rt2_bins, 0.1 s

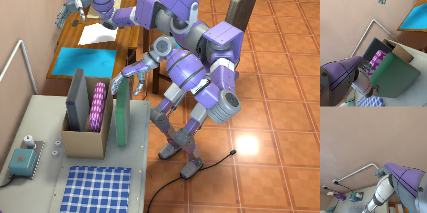R 452 -328 307, 63 69 -35, 65 -72 -24, 96, tips 15 -12 123, 21 106 124, 4 106 125, -13 107 122. L 489 103 226, 31 19 -93, -66 75 -7, 60, tips 16 -29 123, 21 -102 125, 4 -106 126, -13 -107 122. Camera 1093 857 1140, -50 -49 -72, -73 68 4

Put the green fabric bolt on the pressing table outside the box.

0 128 128 128 128 128 128 0 128 128 128 128 128 128 128 128 128 128 128 128 127 132 143 125 127 128 96 128 128 129 128 128 128 128 128 128 128 128 128
